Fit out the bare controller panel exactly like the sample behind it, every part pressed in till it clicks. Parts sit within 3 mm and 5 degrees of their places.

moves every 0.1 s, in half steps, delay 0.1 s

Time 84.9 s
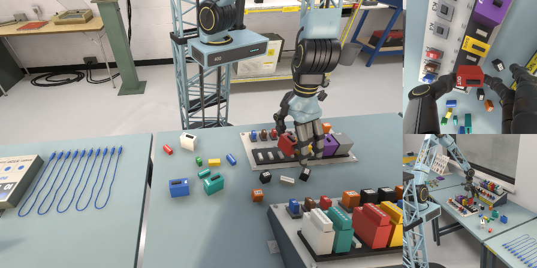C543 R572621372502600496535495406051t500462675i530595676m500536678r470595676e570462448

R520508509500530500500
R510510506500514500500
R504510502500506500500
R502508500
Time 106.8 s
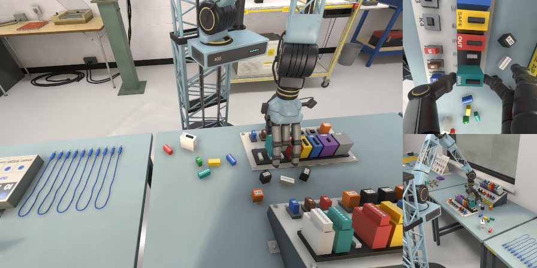C543 R559624373500600496510496401051t500461675i530597676m500536678r470597676e570464446

R500504500
hold
hold
hold
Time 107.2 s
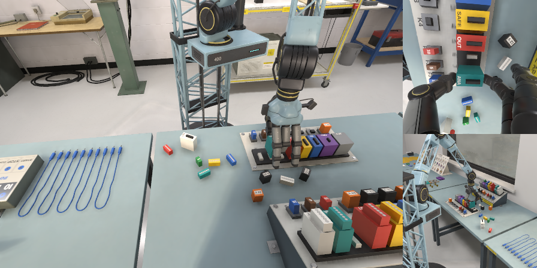C543 R559625373500600496510496401051t500461675i530597676m500536678r470597676e570464445

R498506502
R496512502502500498500
R498516502
R498514500
R502514502e508510492
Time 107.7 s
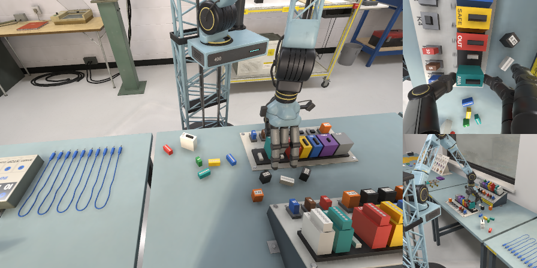C543 R559627373501600497510496401051t500461675i530597676m500536678r470597676e569465444

R500516500
R500522500
R500524500
hold
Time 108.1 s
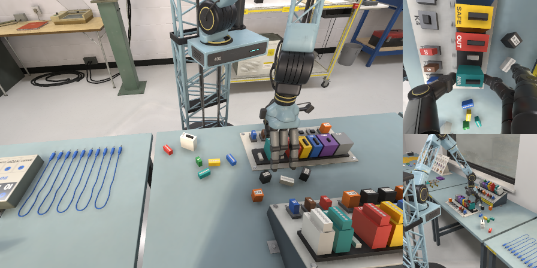C543 R559629373501600497510496401051t500462675i530597676m500536678r470597676e570466442

R500514500
hold
Rt500528492i500499500m500458484r500498500
hold
Rt500514497m500478494r500501500
R500512500t500499500i500501500m500499500
R500508500m500500501
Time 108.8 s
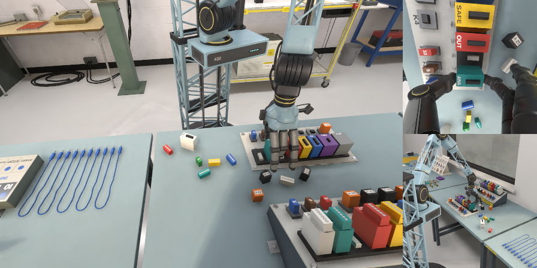C543 R559630373501600497510496401052t500461675i530596676m500536677r470597676e570467442

R500506500
R498498500t500499500m500499500
R498494500m500500499
R498482500t500496500i500502499m500504499r500502499
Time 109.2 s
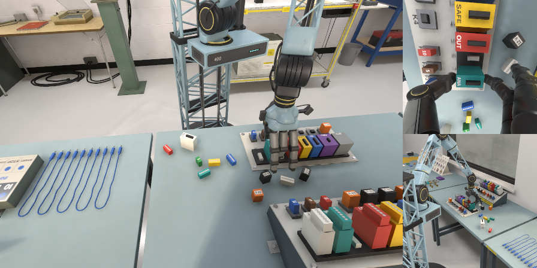C543 R559630373501600497510497401056t500459675i530597676m500538678r470597676e570467441

R498462500t500493500i500514492m500507499r500514492
R474448493500514500500i500516490m500506500r500520487
R437448481500536500500t500497501i500515490r500518488
R398458467502554500500i500514490m500501501r500512491e488498495
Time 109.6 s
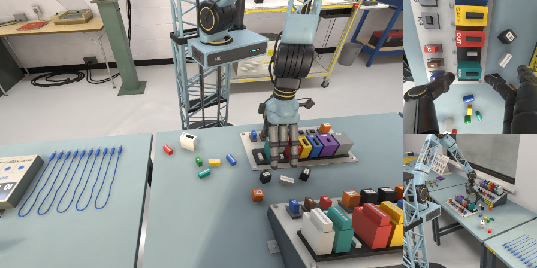C543 R556623372501600496504496400068t500453675i530610668m500544677r470613667e569464445

R378472460502564500500i500512491r500508493e489512475
R372488458502570502500r500505496e488524457
R370500458502572502500i500503497r500505496e483532443
R370512458502570500500e481544431
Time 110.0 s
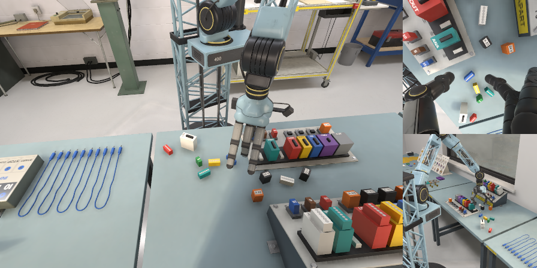C543 R532618364500600497459497409069t500453676i530623658m500545678r470622659e565465441

R372526460502568500500i500502498r500501499
R384536464502562500500i500504496r500501499
R404542471500552500500r500502498
R429540479500538500500
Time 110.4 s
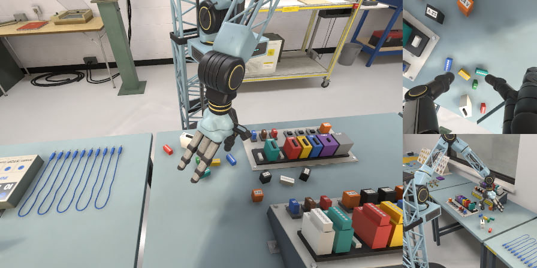C543 R507623356500600500423500436069t500453676i530622659m500545678r470623659e561475426

R453536486498526502500
R474532491498516502500
R488528497
R494522500500502500500
